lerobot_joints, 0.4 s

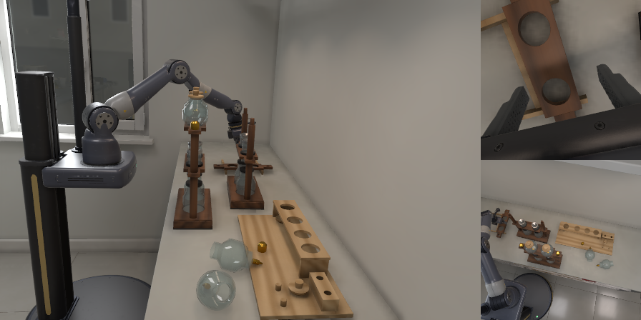R joints -29 65 49 -7 57 -149, 643 296 932, 20 0 -98, 2 -100 1, 87. Torso joints 574. Base. Camera 437 -1446 1399, 12 95 -28, 99 -10 5
{"j1.pos": -28.9, "j2.pos": 64.6, "j3.pos": 48.7, "j4.pos": -6.9, "j5.pos": 56.7, "j6.pos": -148.9, "grip.pos": 79, "t1.pos": 573.5, "forward.pos": 0.0, "left.pos": 0.0, "turn_left.pos": 0.0}

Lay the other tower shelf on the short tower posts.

{"j1.pos": -29.7, "j2.pos": 72.1, "j3.pos": 37.9, "j4.pos": -5.4, "j5.pos": 60.8, "j6.pos": -150.8, "grip.pos": 79, "t1.pos": 573.6, "forward.pos": 0.0, "left.pos": -0.2, "turn_left.pos": 0.0}
